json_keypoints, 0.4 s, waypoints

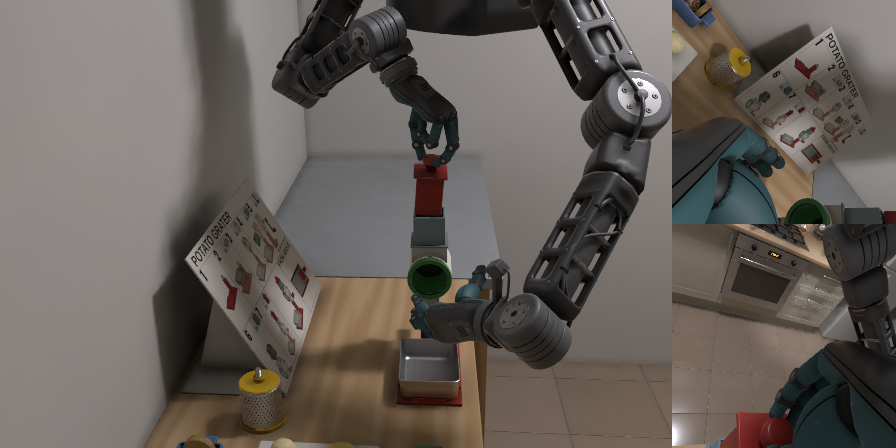R 185 204 393, -1 -10 -99, -42 90 -9, 20, tips 15 29 124, 24 64 125, 6 64 125, -10 43 56. L 272 379 241, -56 -83 0, -72 48 50, 94, tips 15 8 124, 21 -101 126, 4 -101 126, -13 -102 122. Base. Camera 856 1195 749, -41 -83 -37, -89 45 -5
{"right": {"points": [187.1, 216.7, 512.2, 193.8, 186.2, 394.6, 177.0, 222.3, 391.1], "thumb": [15.0, 28.9, 124.0], "index": [24.2, 63.7, 125.2], "middle": [6.4, 64.1, 125.0], "ring": [-9.9, 42.6, 56.1]}, "left": {"points": [339.2, 478.9, 240.9, 231.0, 407.2, 269.0, 313.0, 351.8, 212.2], "thumb": [15.2, 7.7, 124.1], "index": [21.0, -101.4, 125.5], "middle": [3.9, -101.5, 125.6], "ring": [-12.7, -102.0, 122.1]}, "base": [0.0, 0.0, 0.000]}

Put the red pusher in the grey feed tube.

{"right": {"points": [185.9, 225.2, 510.2, 189.8, 200.7, 392.1, 178.9, 224.3, 389.7], "thumb": [17.6, 49.5, 117.1], "index": [22.2, 51.7, 121.2], "middle": [5.8, 55.3, 121.8], "ring": [-9.9, 43.6, 56.0]}, "left": {"points": [338.3, 479.6, 240.2, 230.1, 407.7, 268.8, 312.9, 352.2, 211.5], "thumb": [14.7, 8.3, 124.6], "index": [21.1, -101.4, 125.5], "middle": [3.8, -101.3, 125.6], "ring": [-12.7, -102.1, 122.1]}}
